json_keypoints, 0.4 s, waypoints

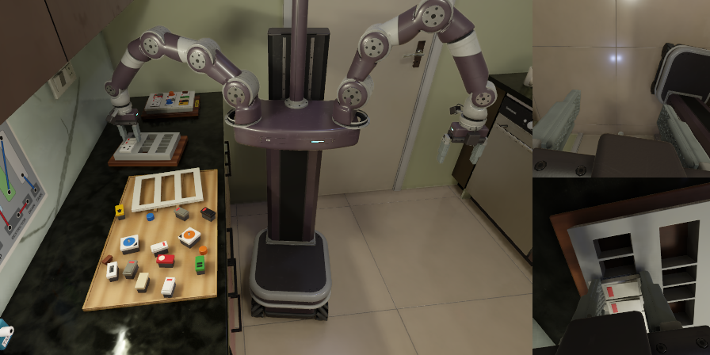R -39 -672 61, 0 0 -100, -4 100 0, 44. L 179 526 137, 0 0 -100, 0 -100 0, 94. Base. Camera 1131 -27 770, -79 -6 -61, -6 100 -2
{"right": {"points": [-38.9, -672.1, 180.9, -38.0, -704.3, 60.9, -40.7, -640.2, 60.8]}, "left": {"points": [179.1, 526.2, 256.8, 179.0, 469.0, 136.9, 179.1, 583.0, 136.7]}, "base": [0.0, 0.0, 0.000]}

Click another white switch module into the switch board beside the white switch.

{"right": {"points": [-39.1, -673.0, 182.9, -37.7, -709.3, 62.6, -40.9, -635.2, 63.1]}, "left": {"points": [179.7, 525.1, 257.5, 179.6, 468.0, 137.6, 179.6, 582.0, 137.4]}, "base": [0.0, 0.0, -0.001]}
